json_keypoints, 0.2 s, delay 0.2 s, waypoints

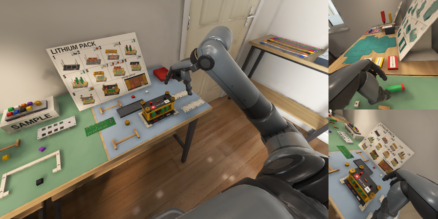R 518 -265 167, 1 1 -100, 92 40 1, 71, tips 17 -13 122, 29 105 124, 6 44 75, -13 40 67. L 608 534 68, 35 14 -92, 58 -81 10, 15, tips 17 -25 124, 25 -68 125, 6 -44 75, -13 -40 67. Base. Camera 124 -31 504, 63 -27 -73, -40 -92 0
{"right": {"points": [516.8, -266.2, 287.3, 475.9, -282.9, 166.9, 559.1, -246.6, 167.8], "thumb": [16.8, -12.9, 121.8], "index": [29.0, 104.9, 123.5], "middle": [5.6, 43.8, 75.2], "ring": [-13.1, 40.5, 66.9]}, "left": {"points": [565.3, 517.7, 179.2, 617.8, 520.3, 70.0, 597.8, 548.4, 66.5], "thumb": [17.2, -24.6, 124.0], "index": [25.4, -68.1, 125.2], "middle": [5.6, -43.7, 75.0], "ring": [-13.1, -40.1, 66.8]}, "base": [0.0, 0.0, 0.000]}

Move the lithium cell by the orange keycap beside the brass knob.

{"right": {"points": [516.5, -266.4, 287.2, 475.2, -283.9, 167.0, 558.3, -247.7, 167.4], "thumb": [16.8, -12.7, 121.9], "index": [29.1, 105.9, 123.5], "middle": [5.6, 43.6, 75.4], "ring": [-13.0, 41.1, 67.3]}, "left": {"points": [565.2, 517.5, 178.4, 617.7, 520.1, 69.1, 597.8, 548.3, 65.7], "thumb": [17.2, -23.9, 124.0], "index": [25.8, -68.3, 125.2], "middle": [5.6, -43.6, 75.2], "ring": [-13.1, -40.8, 66.9]}, "base": [-0.2, 0.0, 0.001]}
